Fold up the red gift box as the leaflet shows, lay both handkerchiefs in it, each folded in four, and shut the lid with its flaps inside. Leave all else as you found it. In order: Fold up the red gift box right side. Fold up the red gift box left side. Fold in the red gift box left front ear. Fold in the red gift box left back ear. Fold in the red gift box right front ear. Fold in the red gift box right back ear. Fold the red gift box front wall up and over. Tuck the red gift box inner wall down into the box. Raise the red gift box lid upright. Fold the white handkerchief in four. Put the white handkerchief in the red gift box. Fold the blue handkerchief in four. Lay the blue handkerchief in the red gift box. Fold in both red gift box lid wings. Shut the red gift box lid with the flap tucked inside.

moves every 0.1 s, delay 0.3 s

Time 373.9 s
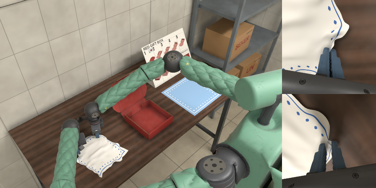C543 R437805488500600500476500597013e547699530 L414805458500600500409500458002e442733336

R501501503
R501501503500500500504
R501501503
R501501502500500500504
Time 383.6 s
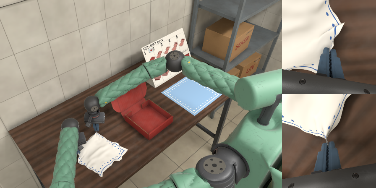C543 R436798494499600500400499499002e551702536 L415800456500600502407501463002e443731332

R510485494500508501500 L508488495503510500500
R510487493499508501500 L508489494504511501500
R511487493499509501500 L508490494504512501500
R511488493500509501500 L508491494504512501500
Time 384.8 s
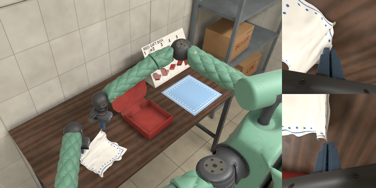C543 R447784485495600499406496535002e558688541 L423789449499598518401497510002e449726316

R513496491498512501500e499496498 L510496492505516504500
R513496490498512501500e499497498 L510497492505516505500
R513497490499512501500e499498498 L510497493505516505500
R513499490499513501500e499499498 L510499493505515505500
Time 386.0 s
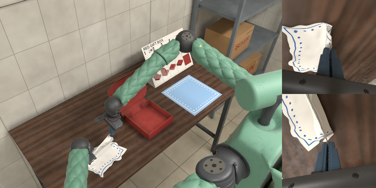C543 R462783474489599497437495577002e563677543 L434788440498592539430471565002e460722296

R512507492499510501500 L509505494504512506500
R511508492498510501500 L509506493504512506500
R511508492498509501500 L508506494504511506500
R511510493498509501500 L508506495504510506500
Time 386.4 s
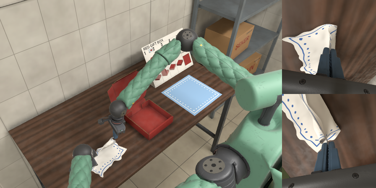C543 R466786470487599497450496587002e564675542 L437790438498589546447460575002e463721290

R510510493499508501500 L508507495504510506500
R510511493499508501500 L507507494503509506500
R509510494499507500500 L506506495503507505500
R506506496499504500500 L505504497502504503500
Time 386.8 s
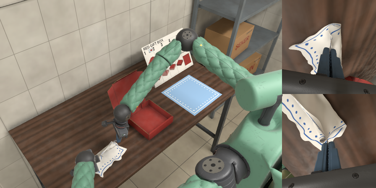C543 R470790467485599497462497593002e563674542 L440793435498586551463452579002e466720286

L503501499
hold
hold
hold
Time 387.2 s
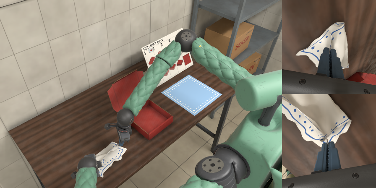C543 R473794465484599497471499596002e562675541 L442797433497584555474447581002e469719283

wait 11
R502499500501496500500
R502499499501491500500
R501499498502489500500e495506498 L502499499500501501500
R501498498502489500500
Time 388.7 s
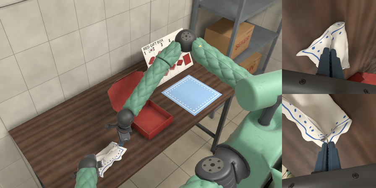C543 R473794465484599496471499596002e562675541 L442797433497584555474447581002e469719283

R501498499502488501500
R502499500502488501500
R502498500502488501500
R502498500502488501500 L502498500
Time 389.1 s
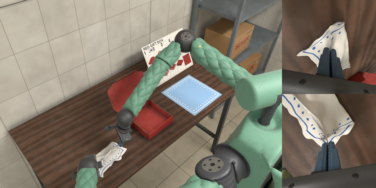C543 R473794464485599497458497591002e562675541 L443797433497584555475446581002e469719283

R502498500502488501500 L502498499500501501500
R502498500502489501500
R502498499502488501500
R502499500502488501500
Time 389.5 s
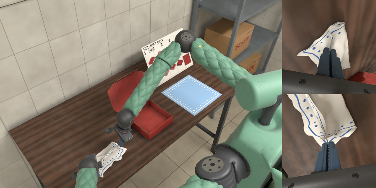C543 R473794464484599497443494582002e562676542 L443797433497584555475446581002e469719283

R501499500501488501500 L502498499
R501498500501489501500e497506499
R502498500502489501500 L502498499500501501500
R502498500502488501500
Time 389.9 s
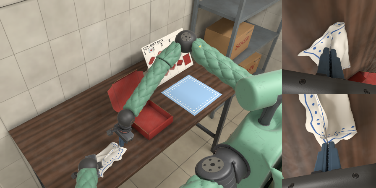C543 R474794464483599497430491571002e563677542 L443797433497584555476446581002e469719283

R502499500502488501500
R502499500502488501500 L501499500
R502498500502489501500 L501499500501501500500
R501498500502489501500 L502499499
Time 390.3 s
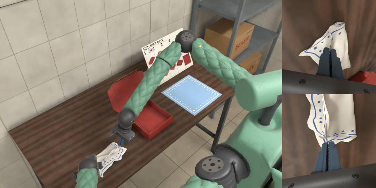C543 R474794464483598496419488558002e563677543 L443797432497584555477446581002e469718282

R501498500502488502500
R502499500502488502500
R502498500502488502500 L502498500500500501500
R502498500502489501500 L502498500500501501500
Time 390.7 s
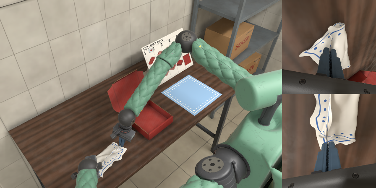C543 R474794464482598496411486544002e563678544 L443797432498583555478445581002e470718282

R502498500502488501500
R502499500502488501500 L501498499
R502499500502488502500e497504498
R502499500502489502500
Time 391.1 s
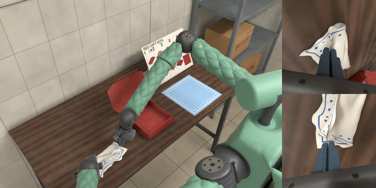C543 R474794464481598496406483528002e564679545 L443797432497583555479445581002e470718282

R502498500503488502500 L502499499500501501500
R502498500503488502500
R502498500502489502500
R501499500502489502500
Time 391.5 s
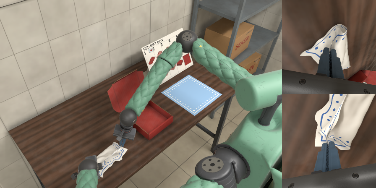C543 R474794464479598495403480511002e564678545 L443797432498583555479445581002e470718282

R501499500502489502500
R502499500503488502500 L501498499
R502499500503488502500 L501498499500501501500
R502499500502488502500 L502498499
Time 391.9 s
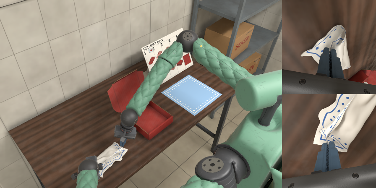C543 R474794464478597495403477494002e565679546 L443797431497583556480445581002e470718281

R502498500502489502500
R502498500503489502500
R502499500503489502500
R502499499503488502500e497504499 L501498499
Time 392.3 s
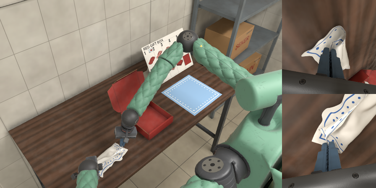C543 R475794464476597495406475477002e566679546 L443797431497583556481445581002e470718281

R502499500503489502500 L501498499500501501500
R502498500503488503500 L502498499
R502499500503488503500
R501499500503489502500e497503498
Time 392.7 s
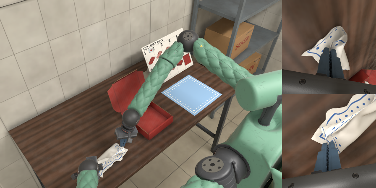C543 R475795464474596494411474461002e566679547 L443797431497583556481445581002e470718281

R501499500503489502500
R502499500503489502500 L501499499501501501500
R502499500503488503500
R502499500503489503500 L502498499
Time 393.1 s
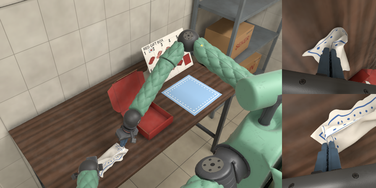C543 R475795464472596494420473446002e566678547 L444797431497583556482445582002e471718281

R502499500503489503500
R502499500503489503500
R502499500503489503500e497502498
R502499500504489503500
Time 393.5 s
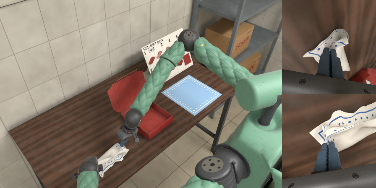C543 R475795464469595493431473433002e567678547 L444797431497583556483444581002e471718280

R502499500504488502500 L502499499500501501500
R502499500504488502500
R502499500503489503500
R502499500503489504500
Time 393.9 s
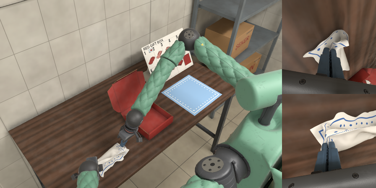C543 R475795464467594493444474422002e567677547 L444797431497583556483444581002e471717280

R502499500504489503500
R502499500504489503500 L502498499500501501500
R502499499504489503500e496499495
R502499500504489504500
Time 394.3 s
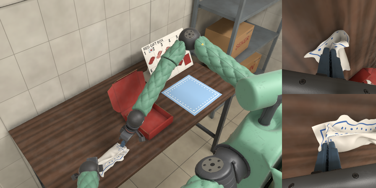C543 R475795464464593492458476412002e568677548 L444797430497583556484444581002e471717280

R502499500505489504500
R502500501505489503500 L501498499
R502500500504489503500
R502499500504490503500 L502498499500501501500
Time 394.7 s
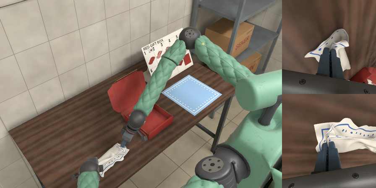C543 R475795464461592491474480406002e568675547 L444797430497582556485444581002e472717280

R503499500505490504500
R503499500505489504500
R502500500505489504500
R502499501505489503500 L501499499
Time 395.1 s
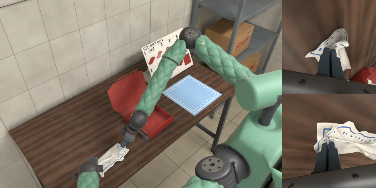C543 R476796464458590490489485402002e568674547 L444797430497582557486444581002e472717280

R502499500505490503500e495497494
R502499500505490504500 L502498499501501501500
R502500500505490504500 L502498499
R502500501505490504500
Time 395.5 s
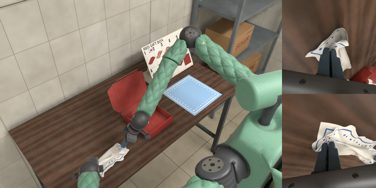C543 R476796464455589490505491401002e568673546 L444797430497582557487444581002e472717280

hold
R502498500501497501500
hold
hold
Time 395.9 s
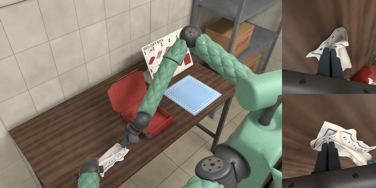C543 R476797464452587489520499402002e568672546 L445797429497582557488443581002e472717279

R502499500
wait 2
R500495502499502499500 L500496502498498499500
R498488503498505497500 L497492504496495497500
R495483505498507495500e496482486 L495489506495493496500
R494481505498508494500e496481486 L495488506495492496500
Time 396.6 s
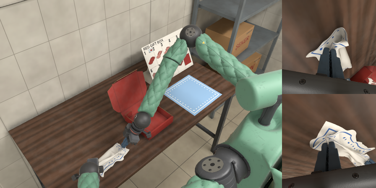C543 R476797464451586489522500403002e569671546 L445797429497582557488443581002e472717279

R493482506497509494500e497487490 L495488507494492495500
R493483506497509494500e497493493 L495488508494492495500
R493485507497509494500e497498495 L494490508494492495500
R493486507498509494500e496501497 L494490508494491496500
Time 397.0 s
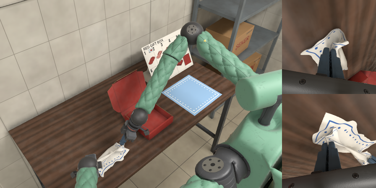C543 R474791466455589490513496401002e569665543 L443794432497585552478449583002e470718282

R491486508498509493500e495504498 L493490508493490496500
R491486509498510493500 L493490508493490496500
R490487509498510493500 L493491508493490496500
R490487509499510493500 L493491508493490496500
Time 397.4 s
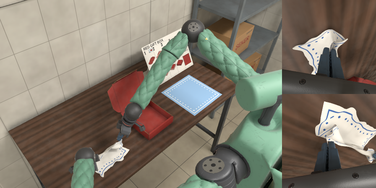C543 R470785469462592492500491400002e569661541 L440790435498590544464458583002e465720288

R490489509499510493500 L493491507493490496500
R490491510498510493500 L493492507493490496500
R491494510498510493500 L493494508493489497500e486502522
R491496509499511494500 L493496509493489497500
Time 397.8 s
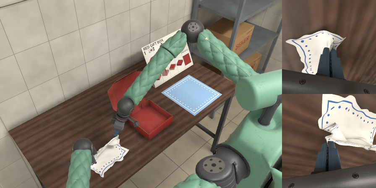C543 R465780472471596494485489402002e568662540 L436787438498594535450469581002e460722295

R491498509499511495500 L492496508494490497500
R490498508499511496500e487510492 L493498507494490497500
R490499508499511496500 L492499507494489498500
R491499508500511497500 L493499507495490499500
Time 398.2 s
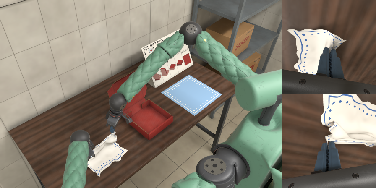C543 R461778476480598496469490405002e566664539 L432785441498597525437479574002e455723303

R492499508500510497500 L493499506495490499500
R493498508500510497500 L494499507495490498500
R493499507499510496500 L493500507495490498500
R493500507499509497500 L493500506495491499500
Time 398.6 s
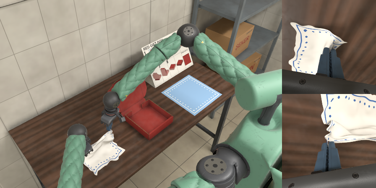C543 R456779480486599497454491412002e563665537 L429785444498599517426487566002e451724310

R495499505500507498500 L495499504496494499500
R499498502500503499500
L501498500500499500500
R502498500
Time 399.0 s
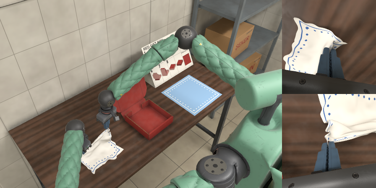C543 R453779483490600498442493419002e561668535 L425786447499600510417494555002e448725317

hold
hold
hold
hold
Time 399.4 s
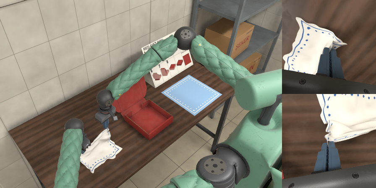C543 R452779483491600498440493420002e560668535 L425786447500600509415495553002e448725318

L502498500
hold
hold
hold
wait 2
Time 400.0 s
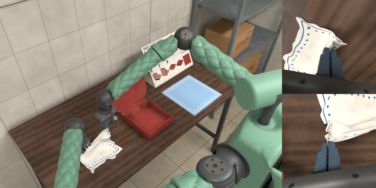C543 R452779483491600498440493420002e560668535 L425786447500600509416495553002e448725318

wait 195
R500501501502500502500 L500501501502501502500
R499504502503500505500 L499503502504502503500
R498505502504501506500e493500491 L499504502505502504500
R499505503504501506500e493499490 L499504502506502505500
R499506502505500507500 L499505502506503505500
R500507501505499507500 L499505501506503505500
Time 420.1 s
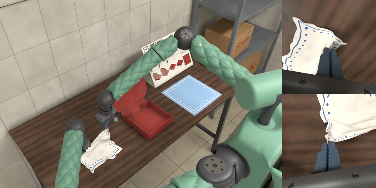C543 R451780484487599501440493420002e560667534 L424787448497599512417491555002e448726317

R500506501505498507500 L500505501506503505500
R501506500505498507500 L501504500507503505500
R502505499505498507500e493503493 L501503500507503505500
R503504499504498506500e494507498 L501503498506502505500
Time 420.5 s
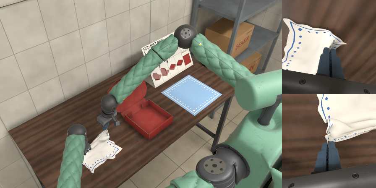C543 R450783485478597507441493420002e559663530 L423790449491597520420481557002e450726314

R504504499504497505500e496510502 L502503499505502505500
R504503498503497505500e496511502 L503502499505502504500
R503502498e496511502 L503500499503502503500
R501499499501500502500e495509500
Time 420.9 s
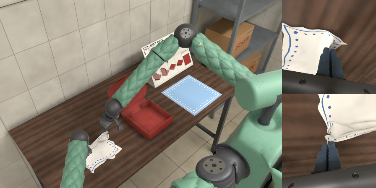C543 R450786485469594512444493417002e559660528 L423792448485594529424470557002e452726309

Re495509500
R502499500500500500500
R502499500
hold
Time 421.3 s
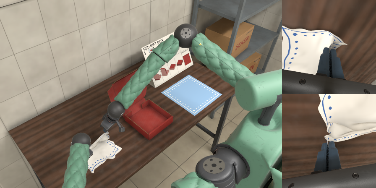C543 R451787484465593514446493416002e559661529 L424793448482593533426465558002e454726306

hold
hold
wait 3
R504498498501499502500 L503498498501501501500
R506498495502498503500 L504498497502503502500
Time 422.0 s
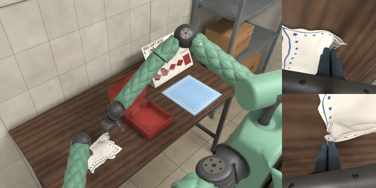C543 R451787484465593514446493416002e559661529 L424793448483593533426466558002e454726306

R508498493503497503500 L505498495503504503500
R508499492503497503500e497508502 L505498495503505503500
R508500493503496504500e498513507 L505499495503505503500
R508501494502496504500e498514508 L506499496503505503500
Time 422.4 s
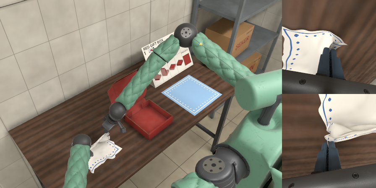C543 R452787483463592515448493415002e559660528 L424793447482592535428463559002e454726305

R508501493502496504500e497508502 L506499496503505503500
R508501492503497504500 L505499495503505503500
R509502491503497504500 L505500495504505503500
R510503490503496504500 L506500495504505503500
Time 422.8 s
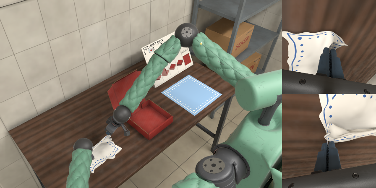C543 R455788480457589516454493412002e560661530 L426793445481590540434458563002e457725300

R510505490503496505500 L506501495504505504500
R510507491503496505500 L506502496504504504500
R510509491502496504500 L506504496505505503500
R508508492502496504500 L506504496505505503500
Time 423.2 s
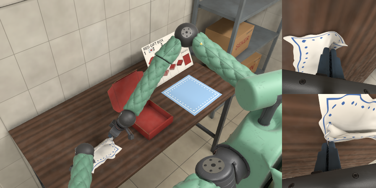C543 R458789476451586517459495409002e560660529 L428794443480587546441452565002e459724296

R508509492503496504500 L505504496504504503500
R508509492503496504500 L505504497504504503500
R507510493503496504500e491514497 L504506497504505503500
R506510494503496504500e491514497 L504507496504505503500
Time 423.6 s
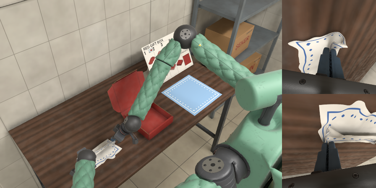C543 R461793472445582517464495407002e559663529 L430796441479582553447445565002e462723291

R506510495503497504500e492515499 L504507496504504503500
R506510495503497504500e492516499 L504506497504504503500
R505511495503497504500 L504507498504504503500
R504509496502497503500 L503507498503503503500
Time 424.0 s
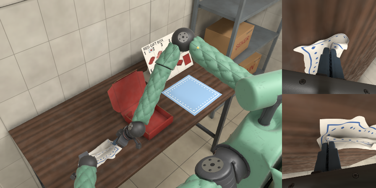C543 R463798470440578518469498405002e557667529 L431799440480579558454440565002e465722289

R503505497501498502500 L502504499502502502500
L502500500
hold
hold
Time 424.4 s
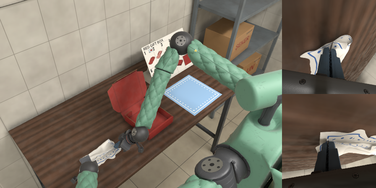C543 R465803468436574518473500404002e555672530 L432803439480575563460435564002e466722287

R501499500500500500510 L501498500500500500510
R501499501500500500507 L501498500500500500507
hold
hold
hold
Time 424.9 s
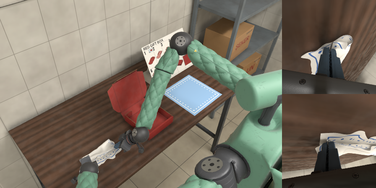C543 R465803468435574518474500404006e555673530 L432803439480574564460434564002e466722286

hold
R502498500500500500508 L502500500500500500507
L502499500
hold
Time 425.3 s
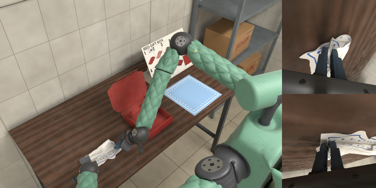C543 R465803468435574517474500404008e555673530 L432802439480574564460434564007e466722286

L502501499
R502498500
R504496499 L502498497
R506492498500500500504 L503495495499500500504
